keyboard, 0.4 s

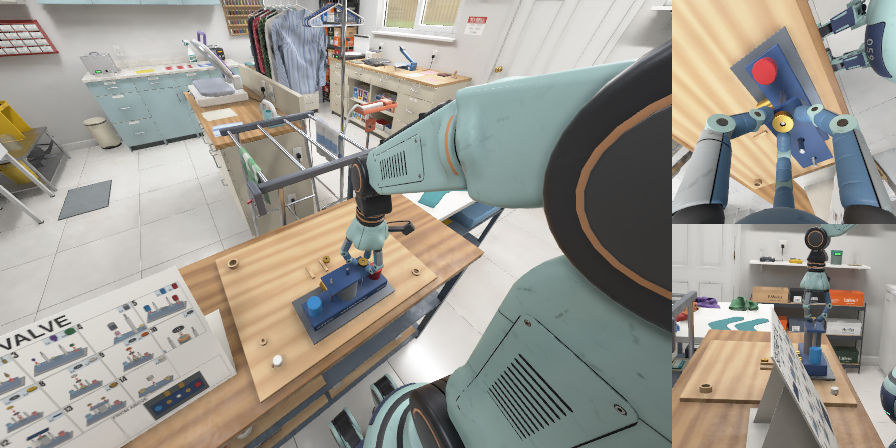R 70 466 346, 0 100 0, -48 0 -88, 29, tips 0 -22 147, 19 11 147, -19 11 146. Base. Camera 634, 0 69 72, 100 0 0

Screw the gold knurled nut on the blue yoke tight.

> q29 x9 thumb 0 3 0 index -2 -1 1 middle 5 -2 1
